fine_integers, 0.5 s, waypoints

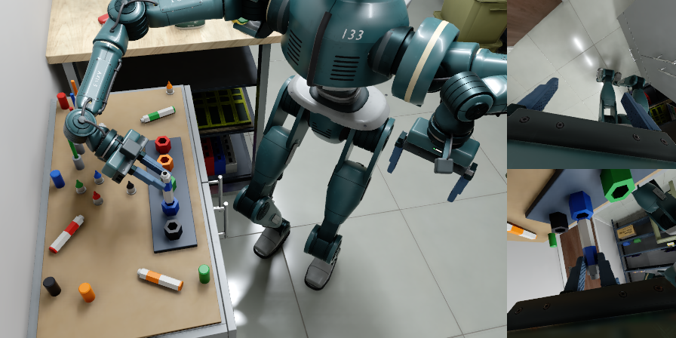R 505 -167 137, -23 83 -51, -96 -27 1, 22. L 298 320 276, 0 0 -100, 0 -100 0, 110. Base. Camera 938 322 939, -55 -33 -77, -55 83 4
50537,-16674,13664,-18329,14004,10515,2184,29807,31969,27644,31412,0,-7,11000,0,0,0

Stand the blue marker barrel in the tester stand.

50481,-16661,12468,-18394,14067,10476,0,29802,31967,27651,31413,-7,-7,11000,1,5,0
